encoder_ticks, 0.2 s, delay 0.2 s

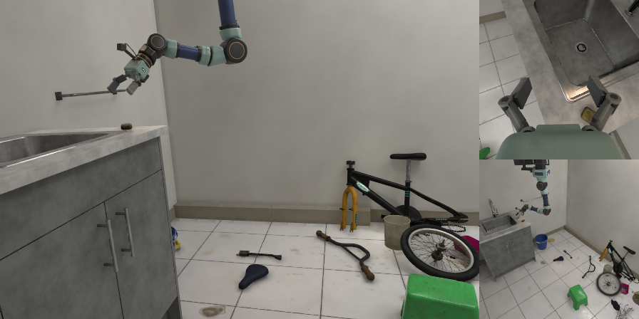R joints 5 -13 115 22 -58 144, 427 38 1056, 71 26 -65, 42 -90 9, 96. Torso joints 491. Base. Camera 645 1318 1072, -45 -86 -22, -88 47 -7
2105,1905,3355,2303,1387,3682,96,491,0,0,2048

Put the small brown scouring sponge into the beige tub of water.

2105,1907,3354,2306,1386,3681,96,491,-7,-123,2172
